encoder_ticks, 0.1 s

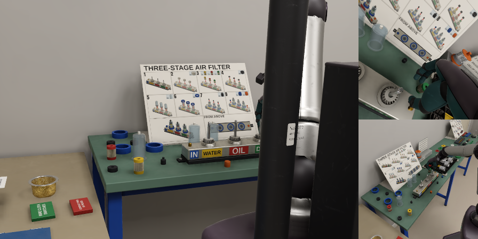R joints 34 25 -5 89 35 39 -56, 541 -284 87, -1 0 -100, 100 -8 -1, 37, tips 15 22 124, 24 74 125, 7 74 125, -10 40 66, -21 39 60. Torso joints 585. Base. Camera -508 519 409, 88 -41 -23, -41 -91 2
2439,2331,1988,3063,2451,2496,1407,37,15,22,124,24,74,125,7,74,125,-10,40,66,-21,39,60,585,0,0,2048

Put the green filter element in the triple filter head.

2510,2464,2025,2884,2478,2612,1279,36,15,20,124,24,73,125,7,73,125,-10,40,67,-21,39,60,585,0,0,2048
